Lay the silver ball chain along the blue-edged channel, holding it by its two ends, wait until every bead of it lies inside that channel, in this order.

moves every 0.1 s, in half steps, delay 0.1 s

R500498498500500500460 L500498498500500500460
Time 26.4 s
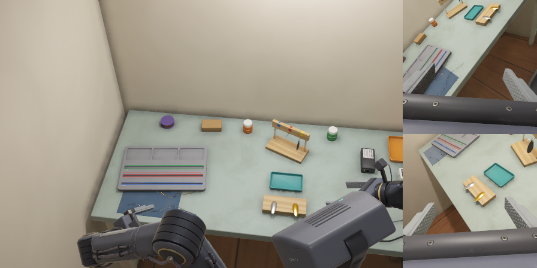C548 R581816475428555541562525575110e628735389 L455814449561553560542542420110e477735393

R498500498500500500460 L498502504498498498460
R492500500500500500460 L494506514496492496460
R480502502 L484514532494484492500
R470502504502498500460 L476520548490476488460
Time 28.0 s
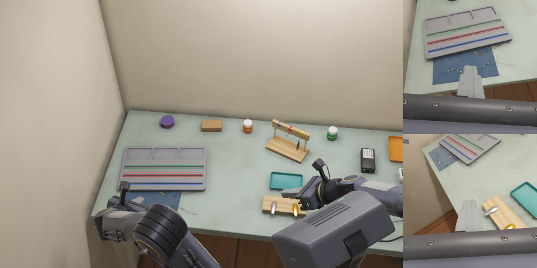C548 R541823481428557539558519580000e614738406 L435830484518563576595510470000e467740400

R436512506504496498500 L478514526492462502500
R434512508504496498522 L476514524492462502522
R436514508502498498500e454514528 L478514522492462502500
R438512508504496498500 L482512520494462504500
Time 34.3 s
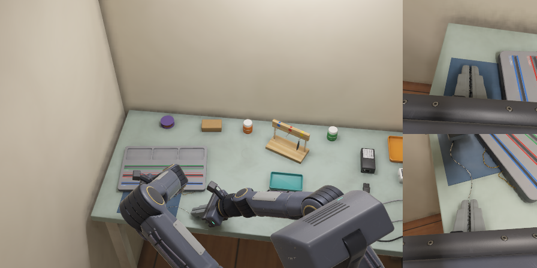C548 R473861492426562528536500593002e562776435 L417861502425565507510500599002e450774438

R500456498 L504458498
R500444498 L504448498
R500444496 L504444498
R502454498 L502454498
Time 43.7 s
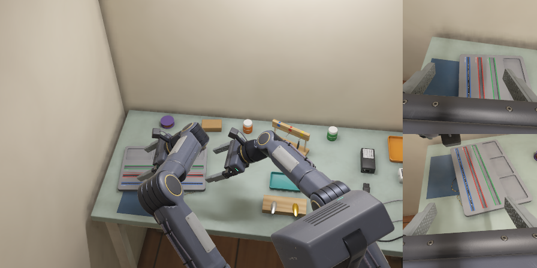C548 R489833517421559517521500598110e568777439 L433833520423564508510500599110e461768444

hold
hold
hold
hold
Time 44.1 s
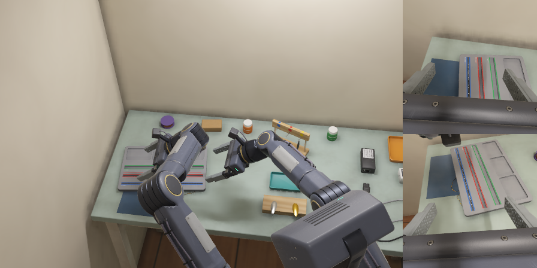C548 R489833517421559517521500598110e568777439 L433833520423564508510500599110e461768444

hold
hold
hold
hold
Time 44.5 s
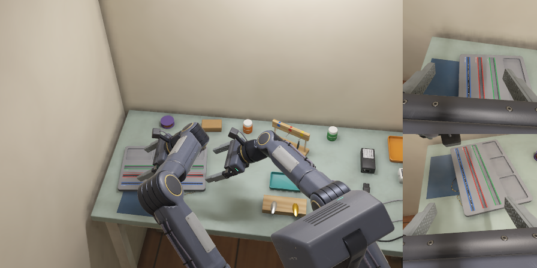C548 R489833517421559517521500598110e568777439 L433833520423564508510500599110e461768444

done
